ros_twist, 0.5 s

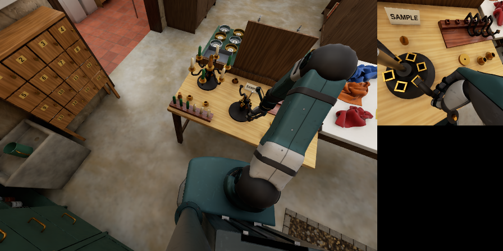R 499 -106 91, -16 58 -80, 21 -77 -60, 6, tips 15 34 125, 24 56 125, 7 56 126. Base. Camera 1 184 886, 43 8 -90, 17 -98 0

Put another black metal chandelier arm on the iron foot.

twist: {linear: {x: -0.001, y: -0.001, z: 0.045}, angular: {x: 0.00, y: 0.00, z: 0.05}}
gripper: {position: 0.000}
thumb: {thumb_x: 0.000, thumb_y: 0.000, thumb_z: 0.000}
index: {index_x: 0.000, index_y: 0.000, index_z: 0.000}
middle: {middle_x: 0.000, middle_y: 0.000, middle_z: 0.000}
cmd_vel: {linear: {x: 0.000, y: 0.000}, angular: {z: 0.000}}
